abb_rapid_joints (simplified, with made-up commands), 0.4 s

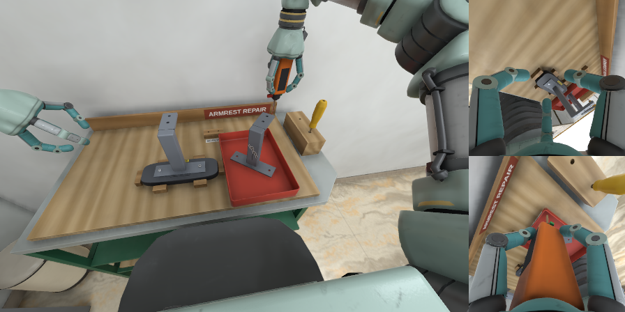R joints 118 28 -104 66 -109 123 -15, 580 -216 1080, 1 1 -100, -98 -18 -1, 41, tips 0 -28 146, 28 15 146, -23 12 146. L joints 86 68 -60 99 -109 112 -11, 480 344 1027, 20 -43 -88, 96 -10 27, 62, tips 0 39 141, 33 -20 141, -34 -20 141. Torso joints 283. Base. Head -8 48. Camera 104 -10 1316, 66 -10 -75, -15 -99 0
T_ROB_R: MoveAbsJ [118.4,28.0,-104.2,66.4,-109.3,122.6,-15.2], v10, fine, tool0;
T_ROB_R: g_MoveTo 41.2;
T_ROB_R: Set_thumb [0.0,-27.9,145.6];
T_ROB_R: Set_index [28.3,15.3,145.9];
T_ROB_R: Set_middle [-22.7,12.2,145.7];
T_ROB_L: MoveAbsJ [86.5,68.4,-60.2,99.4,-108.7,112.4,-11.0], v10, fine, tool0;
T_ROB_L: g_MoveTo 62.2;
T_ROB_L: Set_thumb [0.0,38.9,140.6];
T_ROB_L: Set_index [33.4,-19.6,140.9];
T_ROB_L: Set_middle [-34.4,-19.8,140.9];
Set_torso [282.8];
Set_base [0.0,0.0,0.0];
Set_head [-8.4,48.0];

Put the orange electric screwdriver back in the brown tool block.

T_ROB_R: MoveAbsJ [119.0,30.6,-112.1,50.3,-110.8,124.6,-30.8], v300, fine, tool0;
T_ROB_R: g_MoveTo 26.4;
T_ROB_R: Set_thumb [1.0,-1.1,133.3];
T_ROB_R: Set_index [-14.8,-4.6,116.9];
T_ROB_R: Set_middle [14.2,-6.9,118.7];
T_ROB_L: Set_thumb [0.0,38.1,140.8];
T_ROB_L: Set_index [33.5,-19.2,140.4];
T_ROB_L: Set_middle [-34.1,-19.7,140.8];
Set_base [0.1,0.0,0.0];
